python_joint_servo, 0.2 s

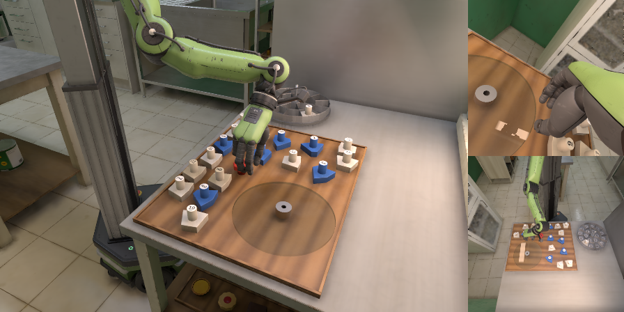R joints 14 37 63 -101 116, 355 -564 109, -5 -5 -100, -68 -73 7, 28, tips 15 25 125, 24 68 125, 7 68 125, -10 40 66. Torso joints 864. Base. Camera 207 -1194 568, 14 82 -56, 99 -17 -1
arm.servo_j([0.237, 0.648, 1.103, -1.762, 2.024])
arm.gripper.move(0.028)
arm.move_thumb(0.015, 0.025, 0.125)
arm.move_index(0.024, 0.068, 0.125)
arm.move_middle(0.007, 0.068, 0.125)
arm.move_ring(-0.010, 0.040, 0.066)
torso.move(0.864)
base.move(0.000, 0.000, 0.000)

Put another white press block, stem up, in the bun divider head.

arm.servo_j([0.234, 0.650, 1.107, -1.764, 2.025])
base.move(0.000, 0.000, -0.103)
